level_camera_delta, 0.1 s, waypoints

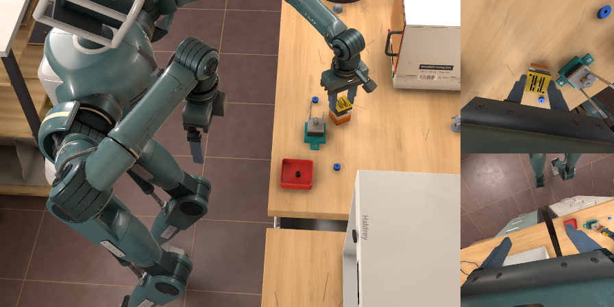R -95 1076 874, 0 100 0, 20 0 98, 110. L 230 1388 1219, 0 100 0, -91 0 -41, 42. Base. Camera 1448, -3 79 61, 100 4 0

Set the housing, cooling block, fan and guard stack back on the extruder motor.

R500500500 L500500500499500500469 B499500500
